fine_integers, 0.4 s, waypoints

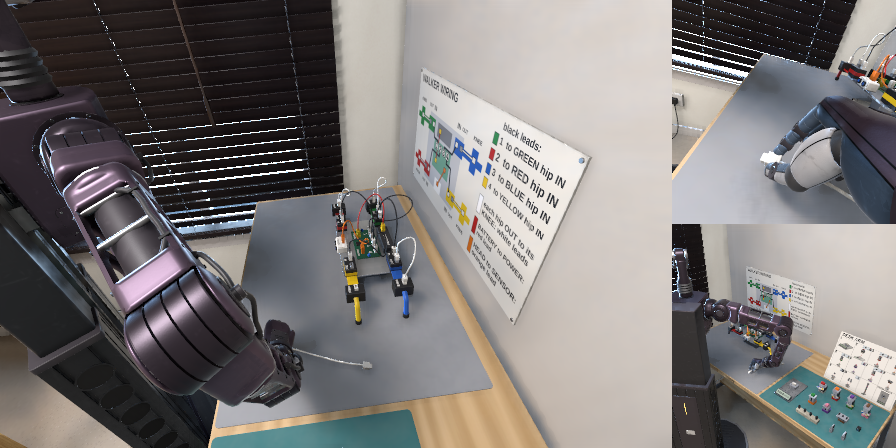R 175 -267 38, -14 51 -85, 76 60 23, 3, tips 13 27 104, 13 48 106, 5 38 52, -8 35 47, -18 35 43. Base. Camera 69 -692 646, 50 63 -60, 74 -67 -8
17508,-26731,3842,-11080,-24869,-6001,314,1295,2711,10437,1328,4813,10566,547,3757,5249,-803,3504,4705,-1820,3469,4278,0,0,0

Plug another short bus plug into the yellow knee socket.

18572,-25711,4539,-8331,-27569,-7470,0,1539,3736,10103,1419,3848,10280,545,3761,5244,-906,3565,4736,-1771,3404,4343,-17,-4,-6
